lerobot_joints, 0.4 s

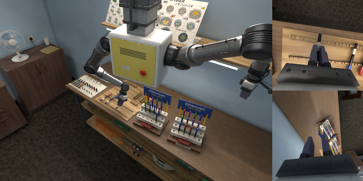R joints 38 137 -77 128 107 -48 -82, 130 -590 533, 0 0 -100, -94 33 0, 24. L joints 8 46 -76 100 44 -74 46, 120 264 83, -43 9 -90, 22 98 0, 8. Torso joints 655. Base. Camera -807 -414 1171, 68 37 -63, 48 -88 -1
{"right_j1.pos": 37.5, "right_j2.pos": 136.7, "right_j3.pos": -77.5, "right_j4.pos": 127.6, "right_j5.pos": 106.9, "right_j6.pos": -48.0, "right_j7.pos": -82.2, "right_grip.pos": 26, "left_j1.pos": 8.3, "left_j2.pos": 46.4, "left_j3.pos": -76.3, "left_j4.pos": 100.0, "left_j5.pos": 43.8, "left_j6.pos": -74.3, "left_j7.pos": 46.2, "left_grip.pos": 9, "t1.pos": 655.2, "forward.pos": 0.0, "left.pos": 0.0, "turn_left.pos": 0.0}

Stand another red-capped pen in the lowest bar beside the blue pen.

{"right_j1.pos": 37.5, "right_j2.pos": 136.7, "right_j3.pos": -77.4, "right_j4.pos": 127.6, "right_j5.pos": 106.9, "right_j6.pos": -48.0, "right_j7.pos": -82.2, "right_grip.pos": 26, "left_j1.pos": 0.9, "left_j2.pos": 45.3, "left_j3.pos": -79.3, "left_j4.pos": 111.8, "left_j5.pos": 18.0, "left_j6.pos": -70.7, "left_j7.pos": 62.5, "left_grip.pos": 6, "t1.pos": 654.8, "forward.pos": 0.0, "left.pos": 0.0, "turn_left.pos": 0.0}
